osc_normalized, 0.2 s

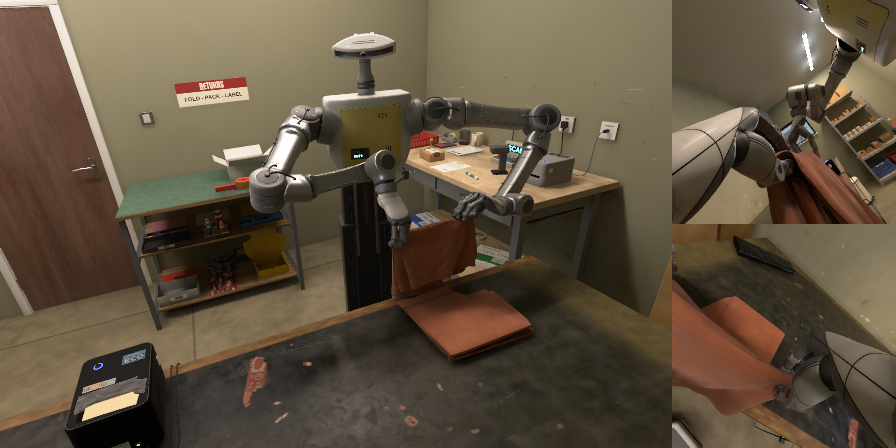R 460 6 233, -14 -7 -99, 96 25 -15, 4, tips 18 43 133, 24 63 135, 6 65 135, -11 60 131. L 409 223 255, 25 -85 -47, -13 45 -88, 2, tips 18 -46 132, 24 -63 135, 7 -64 135, -11 -59 131. Base. Camera 1448 -247 768, -91 7 -42, 11 99 -8

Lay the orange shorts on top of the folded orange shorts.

[0.020, 0.007, -0.077, -0.004, 0.019, 0.001, 1.00, 0.000, 0.000, 0.000, 0.000, 0.000, 0.000, 0.000, 0.000, 0.000, 0.000, 0.000, 0.000, 0.022, 0.005, -0.081, 0.001, 0.008, 0.000, 1.00, 0.000, 0.000, 0.000, 0.000, 0.000, 0.000, 0.000, 0.000, 0.000, 0.000, 0.000, 0.000, 0.000, 0.000, 0.000]
